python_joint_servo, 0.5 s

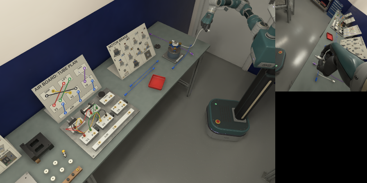R joints 95 79 -77 113 119 -74 -25, 429 -231 1067, -8 6 -100, 48 88 1, 1, tips 18 35 106, 20 56 108, 7 45 63, -10 43 56, -22 42 51. Torso joints 655. Base. Camera 791 1278 2100, 8 -61 -79, -99 -14 0
arm.servo_j([1.664, 1.380, -1.346, 1.967, 2.073, -1.296, -0.432])
arm.gripper.move(0.001)
arm.move_thumb(0.018, 0.035, 0.106)
arm.move_index(0.020, 0.056, 0.108)
arm.move_middle(0.007, 0.045, 0.063)
arm.move_ring(-0.010, 0.043, 0.056)
arm.move_little(-0.022, 0.042, 0.051)
torso.move(0.655)
base.move(0.000, 0.000, 0.000)

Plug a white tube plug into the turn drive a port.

arm.servo_j([1.933, 1.310, -1.205, 2.022, 2.007, -1.468, -0.291])
arm.gripper.move(0.000)
arm.move_thumb(0.020, 0.048, 0.099)
arm.move_index(0.021, 0.042, 0.098)
arm.move_middle(0.007, 0.044, 0.063)
arm.move_little(-0.021, 0.041, 0.052)
